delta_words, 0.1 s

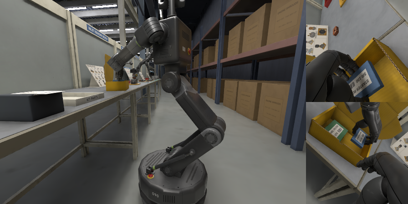R -91 -43 1385, 0 100 0, -100 0 -7, 96, tips 15 -10 124, 21 102 126, 4 104 125, -13 104 122, -27 102 103. L -324 23 1351, -26 97 -2, 6 0 -100, 54, tips 14 -13 125, 21 -83 126, 4 -83 126, -12 -75 121, -27 -79 109. Base. Camera 938, 0 18 98, 100 2 0

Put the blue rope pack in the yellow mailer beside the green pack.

R right 1 close 1t500500500i500502500m500499500r500499500l500500500 L down 46 tipaway 0 close 15t501482498i500510500m500508499r500500500l500500500 B500500500
